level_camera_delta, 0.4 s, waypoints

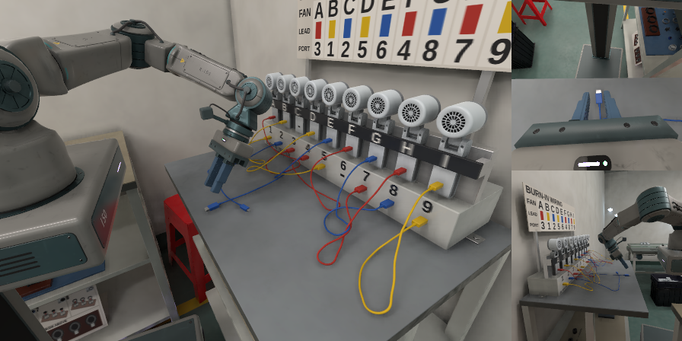R -121 307 525, -49 81 -31, -54 -1 84, 26. Camera 1173, -3 46 88, 100 7 0

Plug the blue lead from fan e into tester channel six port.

R502553502500501500500
